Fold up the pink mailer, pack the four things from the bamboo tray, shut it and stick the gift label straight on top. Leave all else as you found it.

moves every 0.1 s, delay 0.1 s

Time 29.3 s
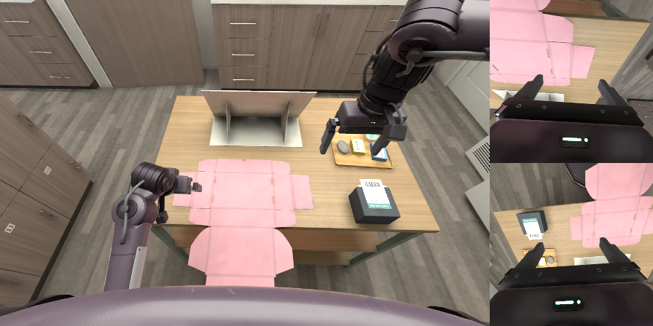C555 R562603328500600500400500503110e608514273 L449657333502592539400500505110e444625223

L493504490497499500500
L497502495
hold
hold
hold
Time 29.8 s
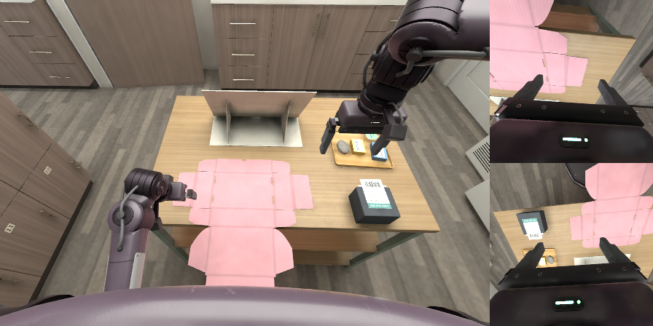C555 R561603328500600500400500503110e608514273 L446659328501594534400500503110e446625221

hold
hold
L499499498
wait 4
R500500499
R501501500501498501500
R502503501502497503500
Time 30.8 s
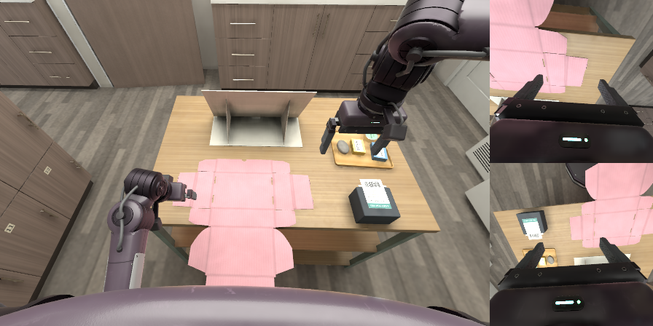C555 R562603328500600500400500503110e608514273 L446659328501594534400500503110e446625220

R504504502502496504500
R505506503503494505500e508504493
R506508504504493506500e511505490
R506508504506492507500e513509488
R506509505507492508500e515512486
